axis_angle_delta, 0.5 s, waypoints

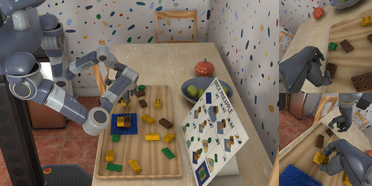R 438 137 794, 0 0 -100, -10 100 0, 26, tips 15 25 124, 23 66 125, 7 66 125, -10 40 65, -21 40 58. L 422 321 790, -1 0 -100, -86 -50 1, 20, tips 17 -23 107, 17 -71 108, 6 -43 74, -10 -40 66, -21 -39 60. Base. Camera 512 -1270 1734, 0 84 -54, 100 -1 -2

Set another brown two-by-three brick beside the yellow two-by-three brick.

right position: 0.2 -5.2 2.0; rotation: 0.01 0.00 -1.00 34.9; gripper: 1.0; thumb: 0.4 3.9 -1.7; index: -0.3 -2.0 -0.7; middle: -0.1 -2.1 -0.9; ring: 0.0 0.0 -0.6; little: 0.0 0.0 -0.4
left position: 0.0 0.0 0.0; gripper: 2.0; thumb: 0.0 0.0 0.0; index: 0.0 0.0 0.0; middle: -0.1 0.0 0.0; ring: 0.0 0.0 0.0; little: 0.0 0.0 0.0
base: 0.0 0.0 0.0
